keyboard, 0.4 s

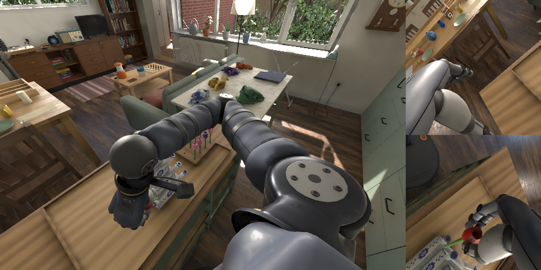R -149 421 176, -4 86 51, -39 46 -80, 19, tips 15 29 124, 24 63 125, 6 64 125, -10 43 56, -22 42 51. L -552 249 43, 0 100 0, 72 0 -70, 96, tips 15 12 123, 21 -106 124, 4 -106 125, -13 -107 122, -28 -104 102. Base. Head -46 43. Camera 703, 0 68 73, 100 0 0

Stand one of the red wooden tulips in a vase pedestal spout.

R> a18 f36 s15 i4 q6 l1 x15
